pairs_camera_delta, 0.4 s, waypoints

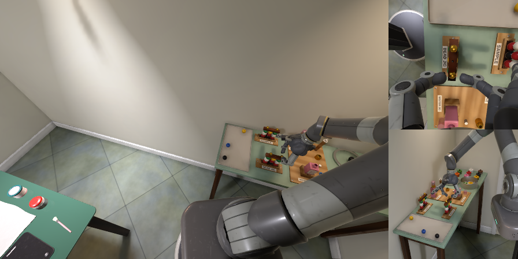R 492 146 868, -20 56 80, 30 -74 60, 26, tips 0 -26 158, 30 124 157, 0 23 161, -30 124 157. Base. Camera 895, 0 -63 -78

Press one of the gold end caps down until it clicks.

position x=+0 y=-14 z=-18 thumb thumb_x=+0 thumb_y=+1 thumb_z=+0 index index_x=+0 index_y=+1 index_z=+0 middle middle_x=+0 middle_y=+0 middle_z=-1 ring ring_x=+0 ring_y=+1 ring_z=+0 | base forward=+0 left=+0 turn_left=+0.0
